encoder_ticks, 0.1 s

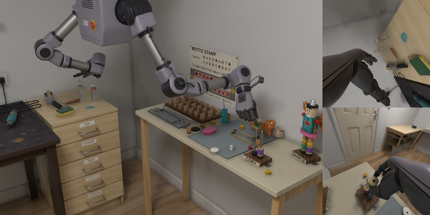R joints 9 26 80 -11 -103 148, 394 -591 982, 29 -31 -91, -84 -54 -8, 11, tips 15 28 124, 22 64 125, 5 45 63, -12 43 56, -28 40 51. L joints -55 15 122 -48 -92 32, 23 483 1012, -69 59 -42, -71 -66 24, 96, tips 15 12 123, 26 -105 124, 5 -106 125, -16 -106 122, -40 -102 103. Torso joints 788. Base. Camera -752 -1592 1643, 51 78 -37, 83 -56 -3
2146,2349,2963,1920,871,3728,11,15,28,124,22,64,125,5,45,63,-12,43,56,-28,40,51,1421,2221,3440,1506,999,2417,96,15,12,123,26,-105,124,5,-106,125,-16,-106,122,-40,-102,103,788,0,0,2048

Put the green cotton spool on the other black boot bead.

2149,2336,2927,1907,900,3734,0,18,40,121,21,52,122,5,45,63,-12,43,55,-28,40,51,1421,2221,3440,1506,999,2417,96,15,12,123,26,-105,124,5,-106,125,-16,-106,122,-40,-102,103,788,0,0,2048
